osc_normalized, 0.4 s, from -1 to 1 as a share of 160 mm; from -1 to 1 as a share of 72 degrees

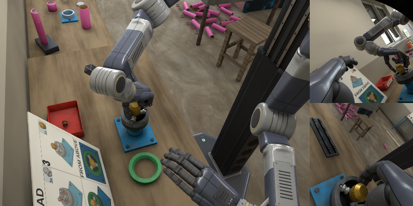R 427 -6 137, 0 0 -100, -85 -53 0, 42, tips 15 18 124, 24 75 125, 6 75 125, -10 40 66, -21 39 59. L 387 281 206, 32 -69 -65, -44 51 -74, 96, tips 15 26 114, 21 -121 115, 4 -121 116, -13 -121 112, -29 -118 92. Base. Camera 578 496 761, -26 -61 -75, -94 33 6

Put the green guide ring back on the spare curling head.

[0.003, 0.006, 0.002, 0.000, 0.000, 0.000, 0.31, 0.005, 0.033, 0.000, -0.002, -0.029, 0.000, 0.000, -0.032, 0.000, 0.000, 0.000, 0.000, 0.000, 0.000, 0.000, 0.000, 0.000, 0.000, 0.000, 0.000, 0.000, -1.00, 0.000, 0.000, 0.000, 0.000, 0.000, 0.000, 0.000, 0.000, 0.000, 0.000, 0.000, 0.000, 0.000, 0.000, 0.000, 0.000, 0.000, 0.000]
